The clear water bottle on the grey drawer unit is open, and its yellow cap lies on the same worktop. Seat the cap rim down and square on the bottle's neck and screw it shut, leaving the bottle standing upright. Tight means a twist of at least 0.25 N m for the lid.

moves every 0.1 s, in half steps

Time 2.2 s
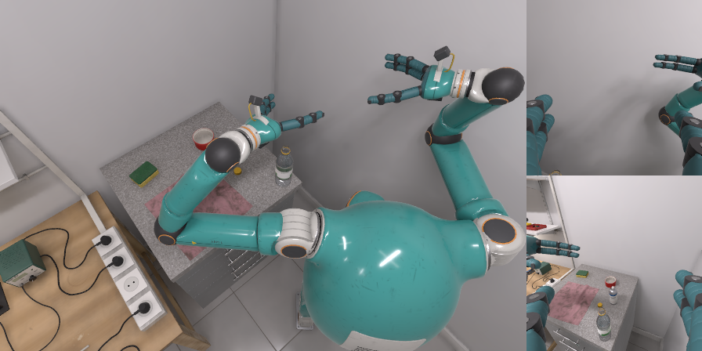C558 R569629400415530543544498590126t500425646i512574647m488574647e631681400 L515640388566517573574471439126t500575645i512426647m488426647e436692332

Rt500501500i500499500m500499500 Lt500499500i500501500m500501500
R492508498498498504500t500503501i500498501m500498501e504510500 L487508503492496503500t500491500i500509500m500509500
R479520497496496507500t500512504i500491503m500491503e513526500 L468518506480488508500t500488500i500512500m500512500
R466532497495494511500t500503501i500497501m500497501e521542499 L446534509470478507500t500489500i500511500m500511500
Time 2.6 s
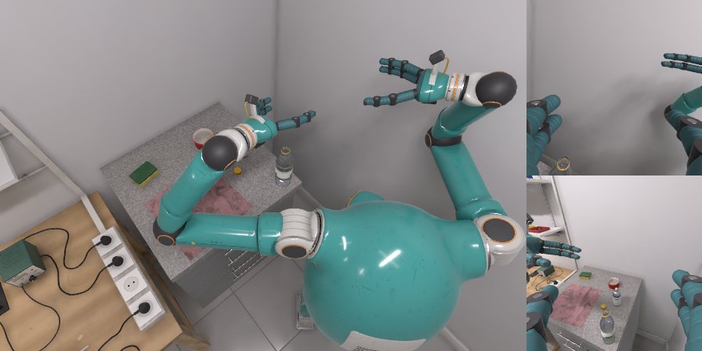C558 R566632400413527540542501591120t500432648i512569648m488569648e632684400 L511643389561526575579468447112t500565646i512436647m488436647e436691331

R453544495495492515500t500511503i500491502m500491502e515560496 L430552515463466507500t500492500i500511500m500511500
R447552494493490519500t500496497i500502498m500502498e493578492 L423566520465460503500t500493500i500511500m500511500
R445554493490488520500t500504500i500498500m500498500 L425572521470458497500t500494500i500511500m500511500
R447554494490488520500t500494497i500505498m500505498 L429576521478458491500t500494500i500511500m500511500
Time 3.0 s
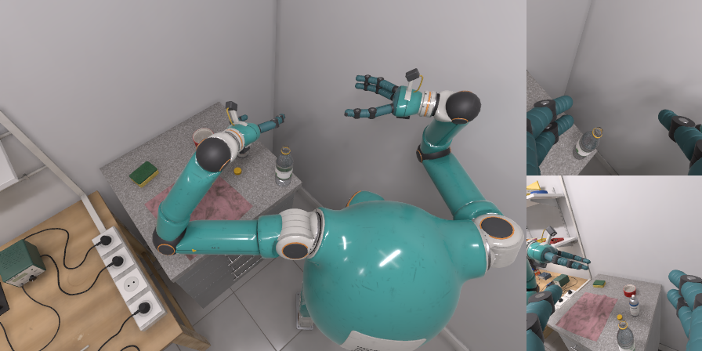C558 R555643398407517532535513593116t500434647i512567648m488567648e631699398 L494658394538544581589458481090t500556646i512449647m488449647e436693326

R450554493493488519500 L437582525485458486500t500494500i500511500m500511500
R452556494493488519500 L443586525487460480500t500493500i500511500m500511500
R452558494490488520500i500501499m500501499 L449590526490462475500t500492500i500510500m500510500
R453560495490488520500 L454594526490464471500t500491500i500505500m500505500
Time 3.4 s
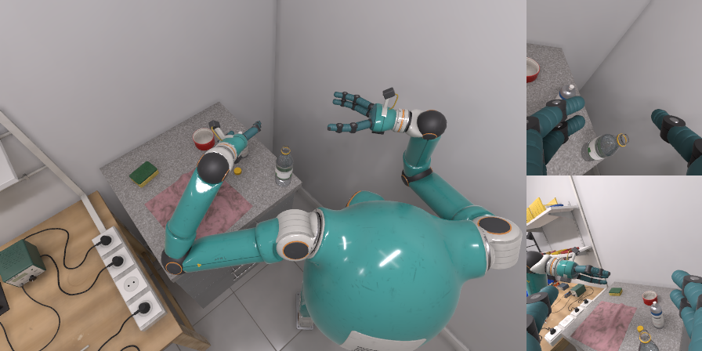C558 R544655397403505523524523594123t500429646i512570647m488570647e625720390 L481677400521547586582443511070t500548646i512461647m488461647e439708317

R456562499490488520500 L457596528486464469500t500491500i500504500m500504500e526558452
R460564500490488520500 L464596529485466468500t500491500
R464568500492488521500 L470598530481466466500t500500499i500504499m500504499
R471572504494488517500 L476598531476464463500t500491498i500510498m500510498
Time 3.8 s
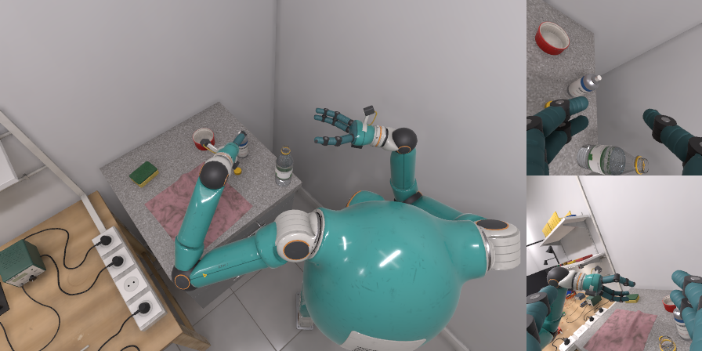C558 R536666396402492516513531594124t500429645i512570647m488570647e621739375 L474696405513552584562430534059t500540646i512464647m488464647e444719309

R480572508493488514500 L478598531468464464500t500496500i500502500m500502500
R490574511495490511500 L482594531465464467500t500488499i500505500m500505500
R502574514 L488588530461462470500t500501501i500495501m500495501
R510570516504498497500 L491580527458462473500t500503500
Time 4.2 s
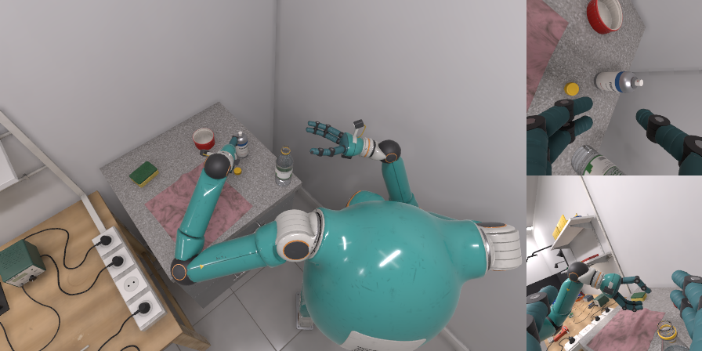C558 R534684399402485510504535594124t500429645i512570647m488570647e626751363 L469719412506572569525432569049t500534645i512468646m488468646e443718312

R516570517505500489500 L494574526454462475500
R518568518509504482500 L497568525454462480500
R516568517512508475500e535508493 L500564522452462483500
R513568515516512472500 L503558521453460488500
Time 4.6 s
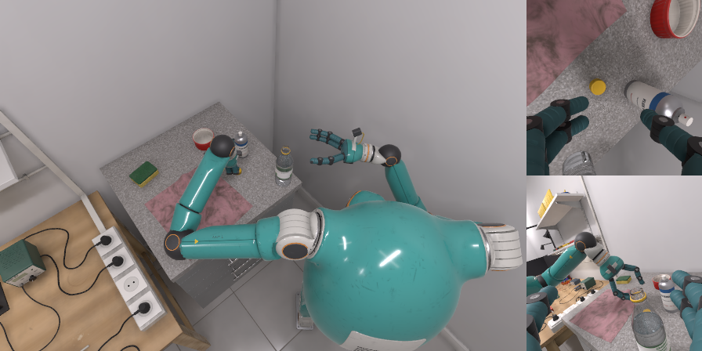C558 R537697402401496512510528596124t500429645i512570647m488570647e634753360 L468733417503589545497455589055t500537645i512465647m488465647e439709327

R507570512518514469500 L504552520453458490500
R499568511517514466500 L505548518455456491500
R491568509518514464500 L505544516456454494500
R486560506516514468500 L507534512464458496500
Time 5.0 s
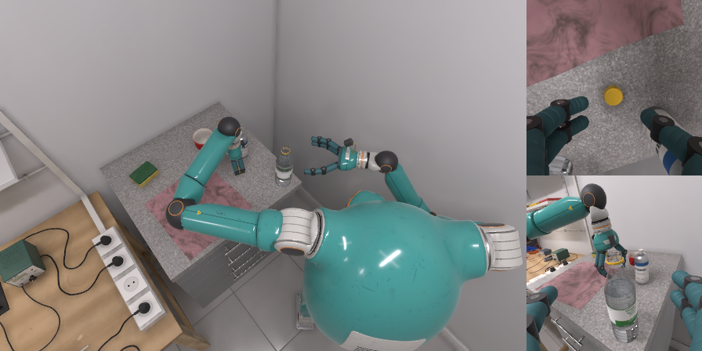C558 R537713404404518523525510596124t500429645i512570647m488570647e639753360 L469744420499599513464488592056t500537645i512465647m488465647e439700346

R487548503512512475500 L507524508475466497500e514502549
R491528500508506484500 L505514503486478497500e508496529
R496512500504502493500 L502506501494490499500
hold
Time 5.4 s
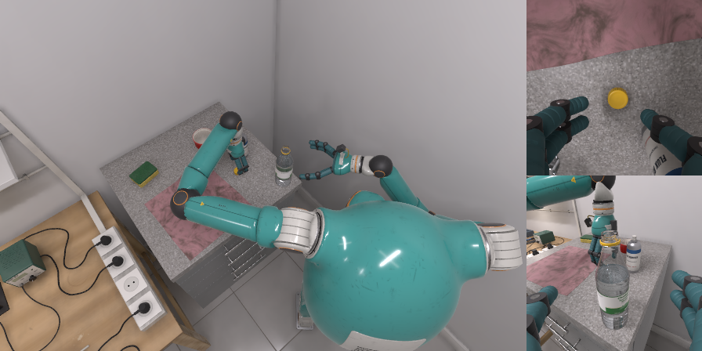C558 R535720405409528530531500595124t500429645i512570647m488570647e638753360 L470747421500600500447500585056t500537645i512465647m488465647e441700353

R500500500
Rt500501500i500499500m500499500 Lt500499500i500501500m500501500
R492510503501500503500t500510500i500491500m500491500 L499508502t500495500i500505500m500505500
R478530505502500505500t500513500i500488500m500488500 L496524503
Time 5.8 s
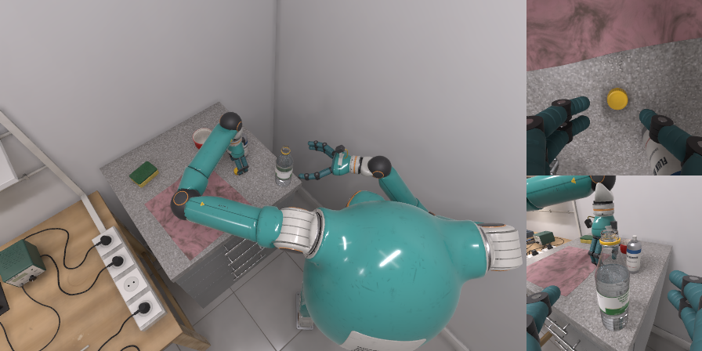C558 R534722406409527530531500595112t500435646i512564647m488564647e637754360 L470749421500600500447500585051t500535645i512467647m488467647e442700353

R462546508504500511500i500488500m500488500 L495536502t500495500i500505500m500505500
R452552512505500513500t500507500i500489500m500489500 L495538502t500495500i500505500m500505500
R446550516505500513500t500504500i500488500m500488500 L496536503t500495500i500505500m500505500
R440546517505500513500t500504500i500488500m500488500 L499532502t500495500i500505500m500505500
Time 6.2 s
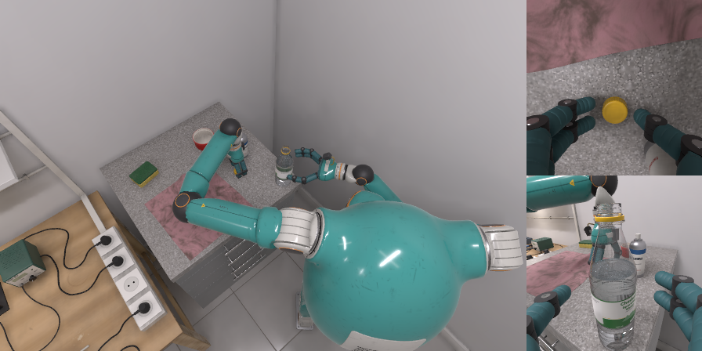C558 R523733408406517531531500595088t500444646i512550647m488550647e634757354 L469757422500600500448500585039t500529645i512473647m488473647e442704352

R435540519505500513500t500506500i500488500m500488500 L500524500t500495500i500505500m500505500
R432534520505500513500t500508500i500488500m500488500 L498518499t500495500i500505500m500505500
R437524520505500513500t500509500i500488500m500488500 L500510500t500495500i500505500m500505500
R445514517504500511500t500509500i500488500m500488500 Lt500495500i500505500m500505500
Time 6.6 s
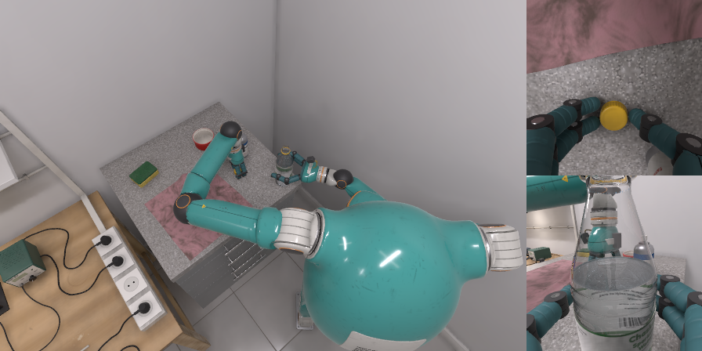C558 R509739413405507531531500595065t500453646i512535647m488535647e626755356 L468759422500600500448500585029t500524645i512478647m488478647e442705352

R457508515503500508500t500509500i500495500m500495500 Lt500495500i500505500m500505500
R471504510t500509500i500495500m500495500 Lt500498500i500505500m500502500
R484504505t500511500 Lt500501500i500505500m500501500
Rt500502499 Li500506500
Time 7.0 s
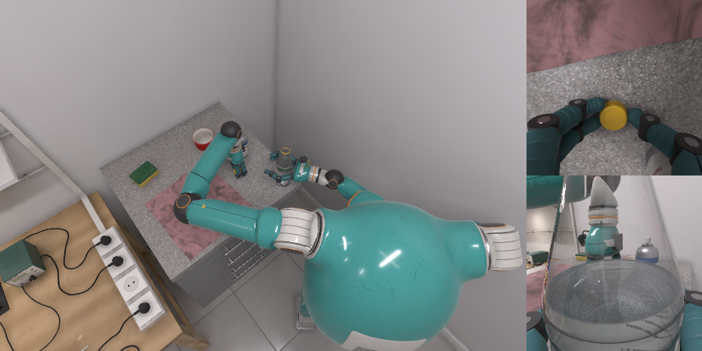C558 R503740414405504531531500595050t500463646i512530647m488530647e622753359 L468759422500600500448500585026t500523646i512482647m488478647e442705352

Rt500508498i500492498m500492498 Lt500495499i500503499m500504499
Rt500502500i500499500m500499500 Lt500486496i500508497m500509497
Rt500509499i500495499m500495499 Lt500479492i500512495m500514495
Rt500504501i500497501m500497501 L500494500503496499500t500479492i500513495m500515495
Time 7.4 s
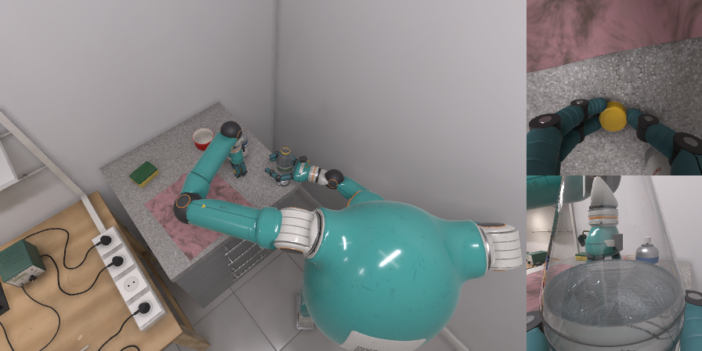C558 R503740414405504531531500595038t500471645i512525646m488525646e622753359 L468759422500600500447499585022t500521645i512484646m488480646e442705352

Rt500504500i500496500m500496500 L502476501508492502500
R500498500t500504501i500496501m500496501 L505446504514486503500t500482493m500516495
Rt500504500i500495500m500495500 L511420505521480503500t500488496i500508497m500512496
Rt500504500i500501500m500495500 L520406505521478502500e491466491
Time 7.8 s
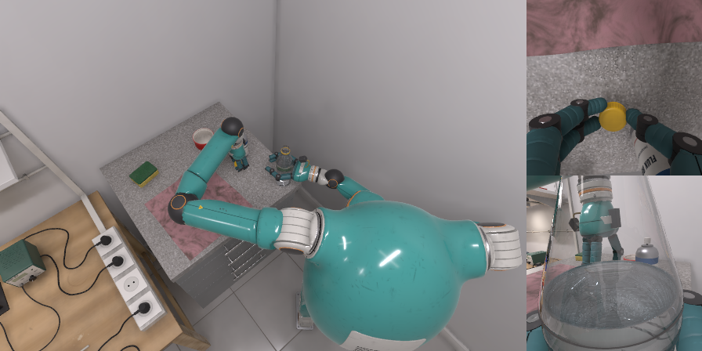C558 R503740415405504531531500595029t500475645i512521647m488521647e622753359 L470748423497599511439490579021t500520645i512484646m488479647e440700349

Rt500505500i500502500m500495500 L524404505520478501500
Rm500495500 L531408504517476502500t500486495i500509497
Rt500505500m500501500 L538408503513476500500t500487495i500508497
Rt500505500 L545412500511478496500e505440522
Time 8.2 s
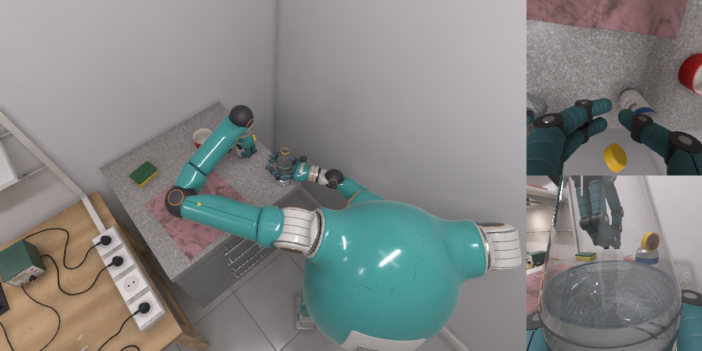C558 R503740414405504531531500595023t500481645i512523647m488517647e622753359 L478726424493597524425479563004t500510641i512491644m488488644e440692351

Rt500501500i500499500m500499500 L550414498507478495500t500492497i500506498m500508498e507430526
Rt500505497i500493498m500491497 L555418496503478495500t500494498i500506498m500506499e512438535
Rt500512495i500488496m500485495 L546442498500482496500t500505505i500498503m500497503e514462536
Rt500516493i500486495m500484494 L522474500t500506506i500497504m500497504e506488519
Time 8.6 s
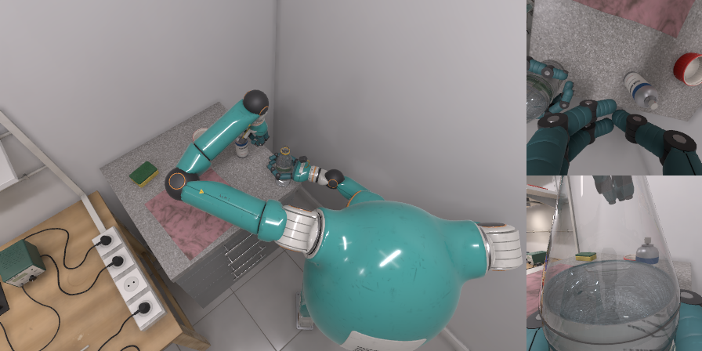C558 R503740414405504531531500595011t500486643i512517645m488511644e622753359 L487711423493596526417480552000t500506641i512494643m488492643e442680358

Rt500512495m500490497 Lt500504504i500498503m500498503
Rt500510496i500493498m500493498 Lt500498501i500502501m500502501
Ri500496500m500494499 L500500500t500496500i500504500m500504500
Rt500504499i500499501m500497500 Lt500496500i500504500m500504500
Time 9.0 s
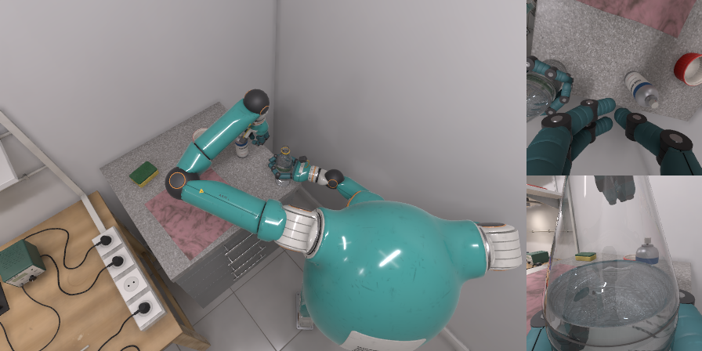C558 R503740414405504531531500595000t500493641i512507642m488504643e622753359 L488711423493596525416481551000t500508645i512494646m488492646e442680359

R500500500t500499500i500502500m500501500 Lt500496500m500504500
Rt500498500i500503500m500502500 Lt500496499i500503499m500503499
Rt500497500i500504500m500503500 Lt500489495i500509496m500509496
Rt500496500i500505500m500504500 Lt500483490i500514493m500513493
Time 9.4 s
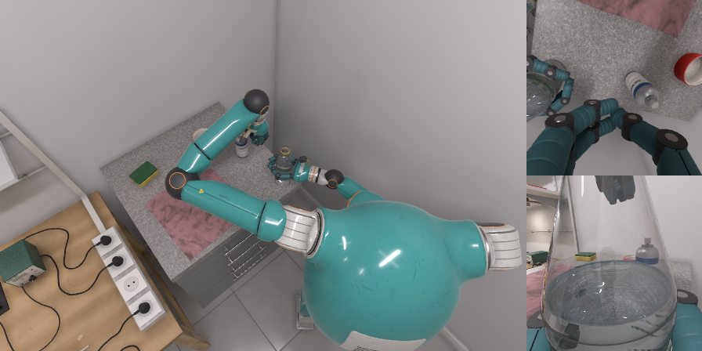C558 R503740414405504531531500595001t500490641i512510642m488506643e622753359 L488711423493596525416481551000t500505644i512496646m488495646e442680359

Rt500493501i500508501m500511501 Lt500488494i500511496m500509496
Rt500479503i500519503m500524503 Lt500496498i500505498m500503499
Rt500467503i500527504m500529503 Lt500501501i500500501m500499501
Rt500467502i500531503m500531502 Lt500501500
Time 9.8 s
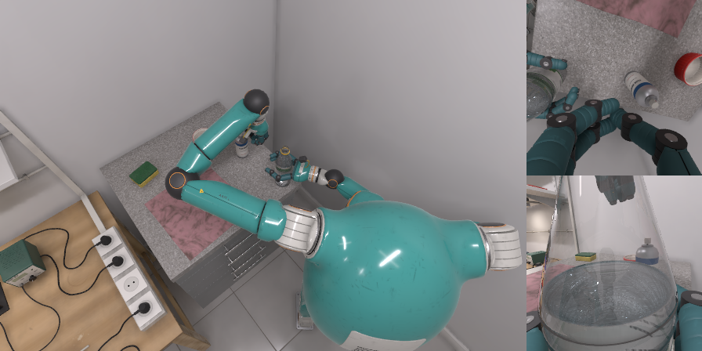C558 R503740414405504531531500595040t500470644i512527645m488527646e622753359 L488711423493596525416481551000t500504644i512497646m488496645e442680359

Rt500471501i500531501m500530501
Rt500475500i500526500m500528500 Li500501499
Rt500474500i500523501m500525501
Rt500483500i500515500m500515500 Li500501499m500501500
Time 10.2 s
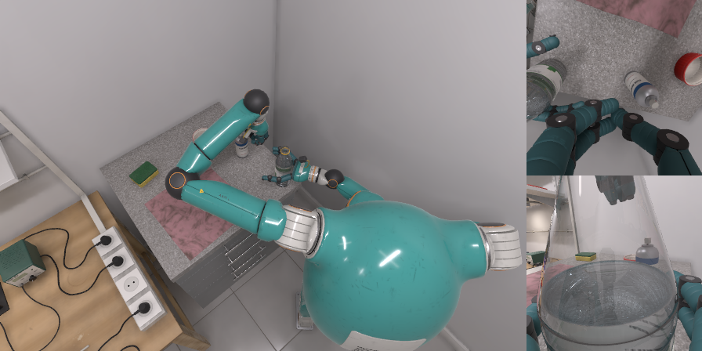C558 R503740414405504531531500595120t500429646i512566648m488566647e622753359 L488711423493596525416481551000t500505644i512497646m488496646e442680359

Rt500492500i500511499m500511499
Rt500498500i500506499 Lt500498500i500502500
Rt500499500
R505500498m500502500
